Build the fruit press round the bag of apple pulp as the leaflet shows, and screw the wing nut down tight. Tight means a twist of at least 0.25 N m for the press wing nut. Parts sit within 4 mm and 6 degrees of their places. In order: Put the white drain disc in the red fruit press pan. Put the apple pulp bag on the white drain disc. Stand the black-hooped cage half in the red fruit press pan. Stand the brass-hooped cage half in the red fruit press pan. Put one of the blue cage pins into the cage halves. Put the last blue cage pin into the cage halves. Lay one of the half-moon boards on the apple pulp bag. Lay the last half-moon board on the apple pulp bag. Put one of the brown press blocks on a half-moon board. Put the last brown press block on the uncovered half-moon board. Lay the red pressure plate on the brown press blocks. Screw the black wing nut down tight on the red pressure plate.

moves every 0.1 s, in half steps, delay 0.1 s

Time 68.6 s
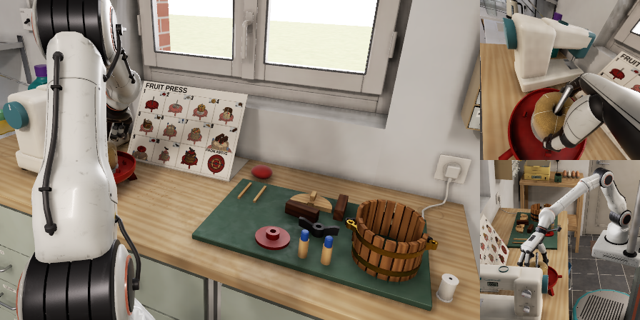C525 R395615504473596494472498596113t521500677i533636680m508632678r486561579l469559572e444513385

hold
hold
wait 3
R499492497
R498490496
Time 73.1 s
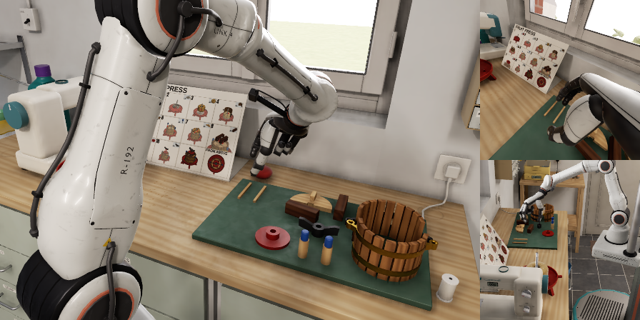C525 R521602467464593510513494599070t522522676i533614678m509613677r486557593l470555584e480505360

R607500466500510500500t501517498i499492499m500493499r500500496l500501497
R604500466500510500500t500502500i500497500m500496500r499500500l500500501
R604498466502510501500t499498501i500496501m500496501r500500502
R607500466502510501500t500501500i500498500m500499500r500500501l500500501
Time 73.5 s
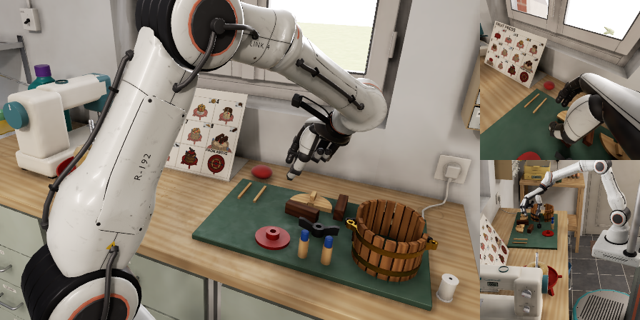C525 R545602460463592514521494598057t522530676i533608678m509607677r486557593l470556584e491510361

R606500467502510501500t501516498i500493499m500494499r500501497l501501497
R606500467502510501500t500502500i501496500m500496500r500500501l501500500
R604498466502510501500t499499501i501497501m500497501r500500502
R604500466500510500500t499499502i500497501m500497501
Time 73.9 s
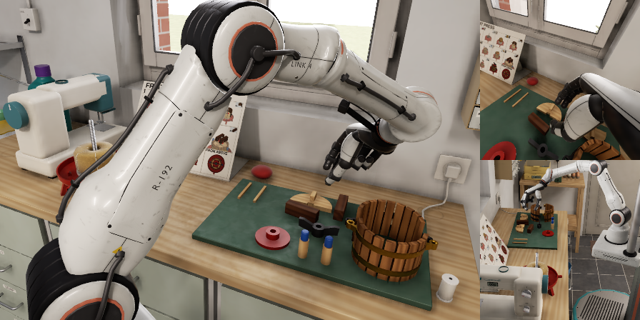C525 R568602453462591518528493596045t522536676i534602678m509602677r486557593l470556584e503517361

R606500467500510500500t500502500i500495500m500496500
R600500468503510499500t500504500i500494500m500495500
R586500472503510499500t500503500i500495500m500495500
R569498477503508499500t500503500m500495500
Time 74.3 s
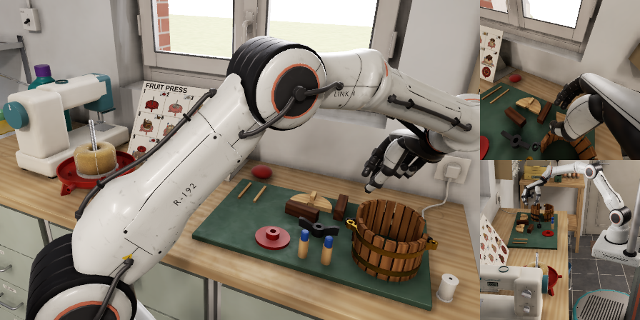C525 R591603446463591521535493594038t521537677i534596678m509597678r486557594l470556585e516529360

R547498485t500505499i499496499m500498499r500500499l500500499
R529498492501504498500t500501500i500499500m500499500r499500500l500499500
R512498496r499500500l500500501
R501498498r500500501l500500501
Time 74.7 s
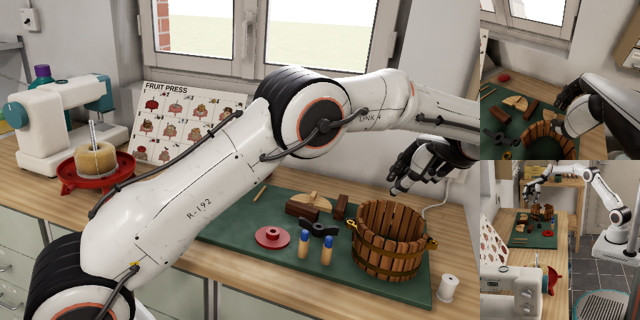C525 R601603443463590523538492592032t521540676i533593678m509594678r486557594l470555584e521534360

hold
hold
hold
hold
R497498501
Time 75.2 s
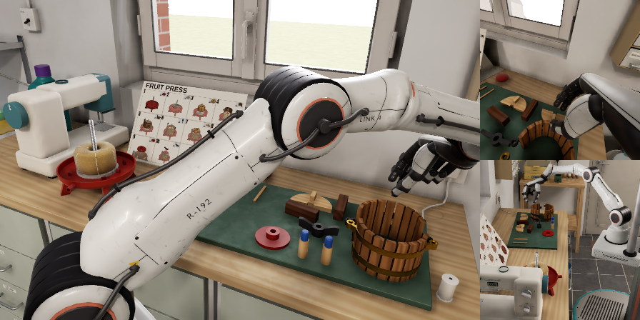C525 R601603443464590523538492592033t521540677i534593678m509594678r486557594l469555585e520533360

R494498501
hold
hold
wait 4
R500520496
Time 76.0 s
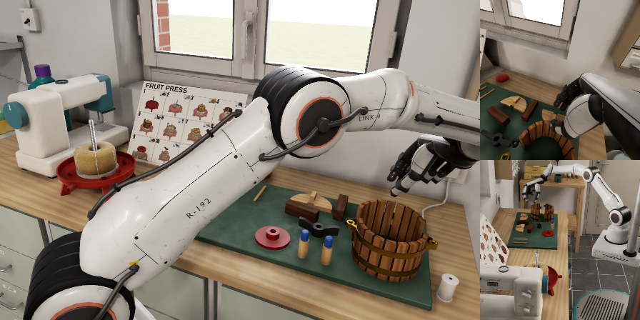C525 R600603443464590523538492592033t521540677i534593678m509594678r486557594l469555585e520533360

R500544493499500502500
R500548493
R500538496
R499530497
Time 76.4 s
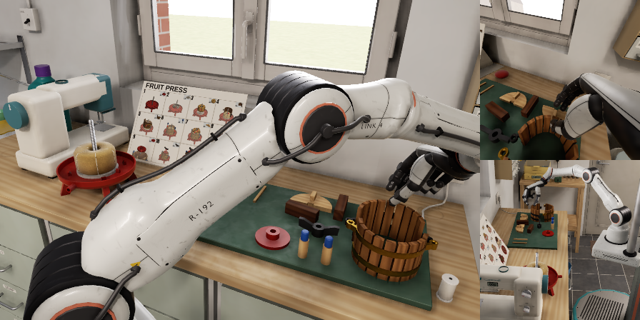C525 R601611442463590523538493592033t521540677i534593678m509594678r486557594l469555585e522536360

R498530499t500503500i500496500m500497500
R498520499t500505500i500494500m500495500
R497508498t500505500i500494500m500495500
Rt500505500i500494500m500495500
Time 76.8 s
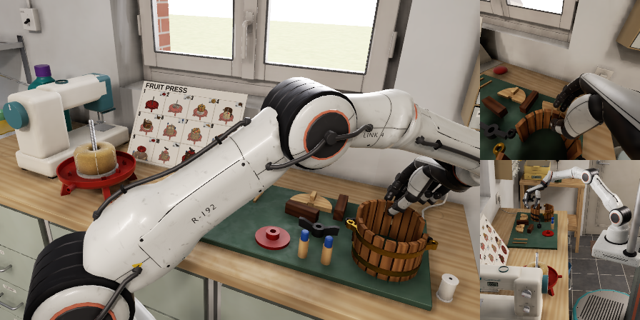C525 R601617442463590523538493592025t522543677i534588678m509590678r486557594l469555585e523537360

R498496499t500504500i500494500m500495500
Rt500504500i500494500m500495500
Rt500504500i500493500m500495500
Rt500505500i500493500m500495500
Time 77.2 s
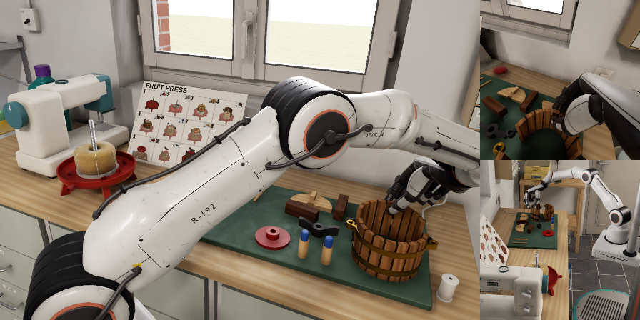C525 R601617442463590523538492592012t522549677i534581679m509583678r486557594l469555585e523537360

R497496501t500505500i500498499m500495500
Rt499500500m500495500
Rm500495500
Rt501510497i499493498m500497498r500500499l501500499
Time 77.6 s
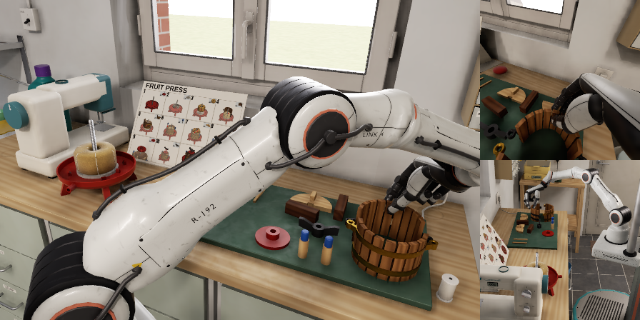C525 R601617442463590523538492592008t521549677i534579678m509578679r486557594l469555585e523537360

Rt502523493i497488497m499493496r500500496l501501496
R498494499t503528490i497487496m499491494
R498470499t503528490i497486495m499490495r500500496l501501496
R493440500t503530488i497485494m499488493r500500496l501501496
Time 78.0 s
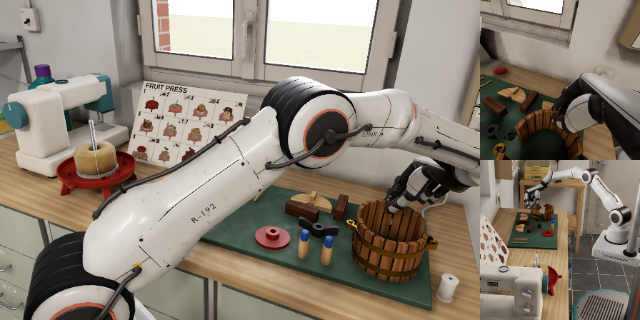C525 R601616442463590523538493592005t521552677i534577679m509578678r486557591l470556581e522536360

R478416509t505533487i496484494m499486493r500500496
R457412520t505535486i495484493m499485492r500501496l500501497
R432432533500498500500r500501496l500501497
R413456545500496500500t506535486r500501496l500501497
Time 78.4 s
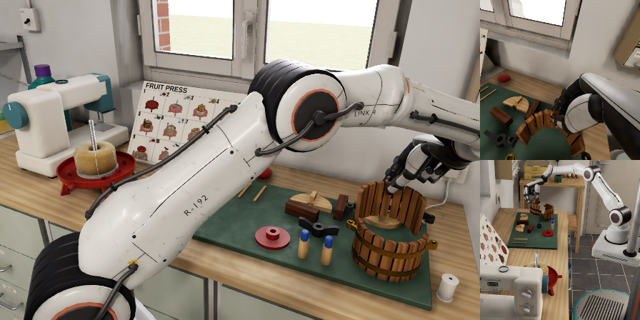C525 R595599445464590523538492592004t520552677i533576678m509578678r486558585l470558577e514526360

R405476549
R404482548r499501497l500501497
R404486548499496502500
R401486549r500502498
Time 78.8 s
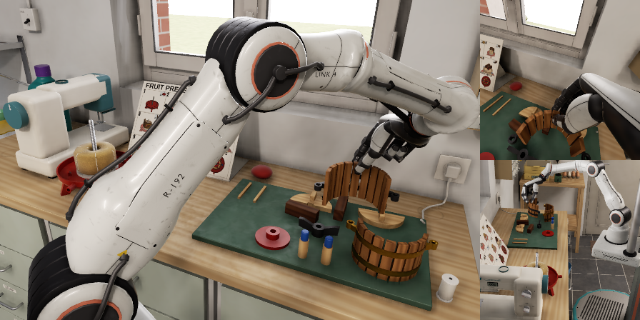C525 R574595456463590522537492593004t520552677i533576678m509578678r486558581l469559573e501516361

R404486548500496500500
R405484546
R405484546500498500500r499502499
R405486546
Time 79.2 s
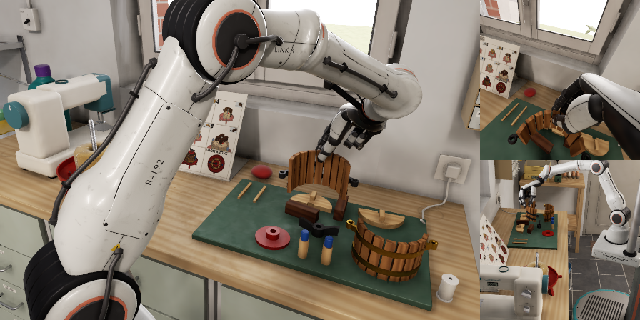C525 R553592467463590521534492594004t520552677i533576678m509578678r486560580l469559572e489509362

R404486548500496500500
R406486547
R406484547502498501500
R405484546502498501500
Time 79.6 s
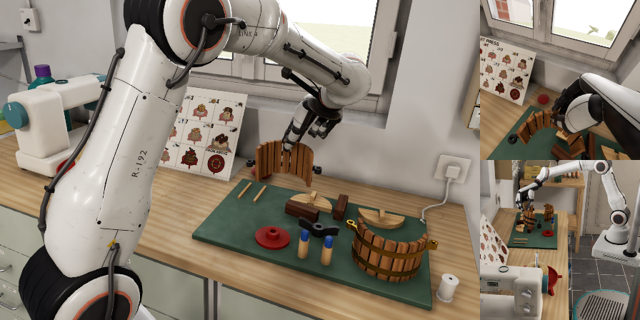C525 R532590479463591520533492594004t520552677i533576678m509578678r486561579l469559572e480506362

R406484545
R405486546500496500500
R404486548
R407486546502498501500
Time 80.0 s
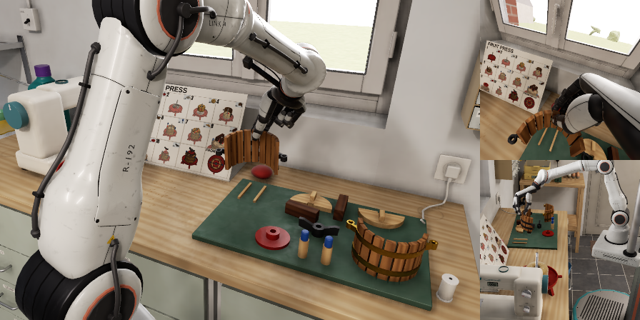C525 R511587490463591519530492595004t520552677i533576678m509578678r486561579l469559572e472504363

R406484545502498501500
R406484545502498501500
R405486546502498501500
R406486545502498501500
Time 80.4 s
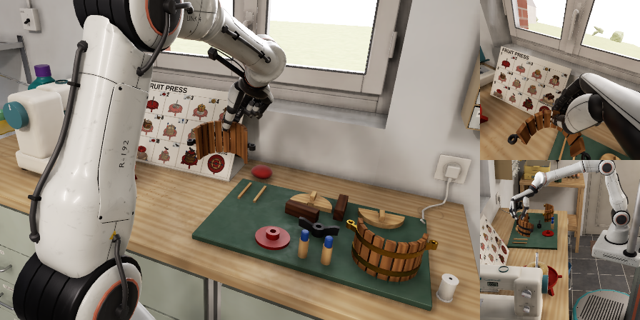C525 R490585501462590519529492595004t520552677i533576678m509578678r486561579l469559572e467504365

R405484546502496501500
R407484546
R406486545500498500500t507535486i497485494
R406484545
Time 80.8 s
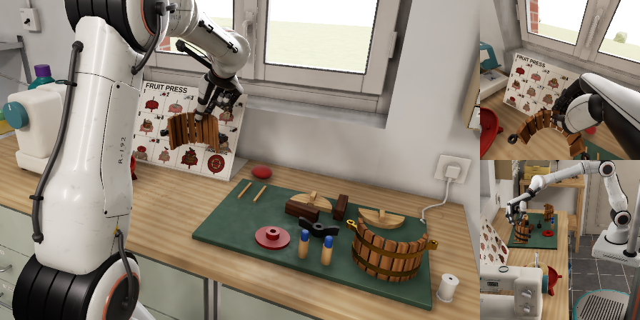C525 R469583512461590518527492596004t520552677i533576678m509578678r486561579l469559572e462505371

R405484546502498501500
R405486546
R406486545503498499500
R405484542503498499500
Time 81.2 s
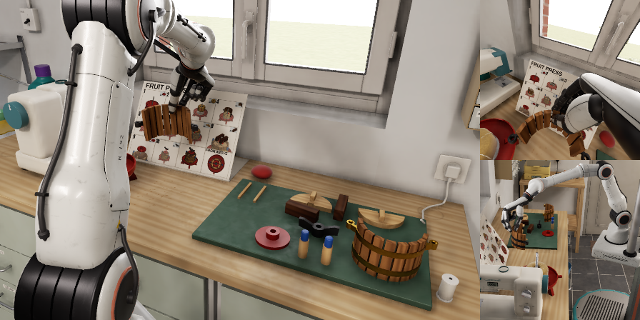C525 R448580522461591517525492596004t520552677i534576678m509578678r486561579l469559572e457509378

R402488535502498501500
R398494528502498501500
R397502513
R396506501
